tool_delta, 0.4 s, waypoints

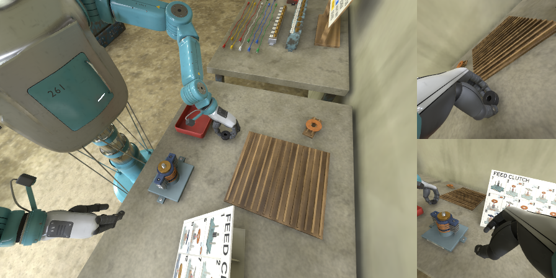R -296 488 115, 19 87 46, 93 -2 -36, 22, tips 15 21 124, 16 73 125, 6 44 75. L 15 612 425, -1 100 0, -98 -1 20, 30, tips 15 -23 124, 21 -69 125, 4 -67 125. Base. Camera 638, -7 83 55, 100 9 0

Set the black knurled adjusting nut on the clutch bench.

R500500500500500500501t500500500i500500500m501500500 L500500508500500500485t502477493i499516496m501506498 B500500500
